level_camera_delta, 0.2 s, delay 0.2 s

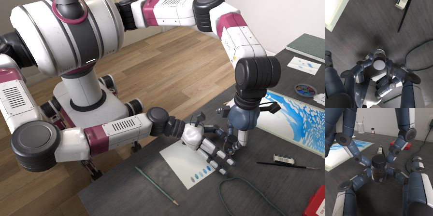R 184 527 361, 94 23 -23, -22 -9 -97, 30, tips 0 -25 144, 23 84 143, 0 24 146, -23 87 141. L 194 492 360, 0 100 0, 2 0 -100, 33, tips 0 27 145, 23 -102 129, 0 -24 147, -23 -102 129. Camera 1296, -3 70 71, 100 4 0

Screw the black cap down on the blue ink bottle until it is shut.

R500500500500500500485t500526489i500505496m500459479r500500500 L499500500500500500479t500498499i500500500m500507500r500500500
